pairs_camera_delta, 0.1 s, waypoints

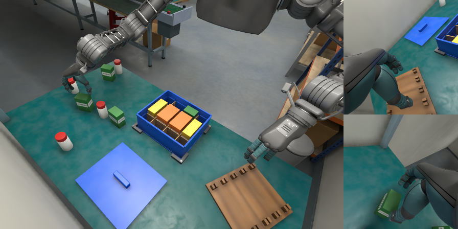R -387 -102 745, -7 66 74, -98 -20 9, 69, tips 15 5 125, 24 89 126, 7 89 125, -10 40 66. L 264 111 537, -8 67 74, 82 -38 43, 70, tips 15 -4 124, 24 -89 126, 7 -89 126, -10 -40 66. Base. Camera 630, 8 -66 -74

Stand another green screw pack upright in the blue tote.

R: position x=-1 y=+5 z=+5 rotation rx=+0.0 ry=-0.2 rz=+0.0 grip=+1 thumb thumb_x=+0 thumb_y=+0 thumb_z=+0 index index_x=+0 index_y=+0 index_z=+0 middle middle_x=+0 middle_y=+0 middle_z=+0 ring ring_x=+0 ring_y=+0 ring_z=-1 | L: position x=+0 y=+0 z=+0 thumb thumb_x=+0 thumb_y=+0 thumb_z=+0 index index_x=+0 index_y=+0 index_z=+0 middle middle_x=+0 middle_y=+0 middle_z=+0 ring ring_x=+0 ring_y=+0 ring_z=+0 | base forward=+0 left=+0 turn_left=+0.0
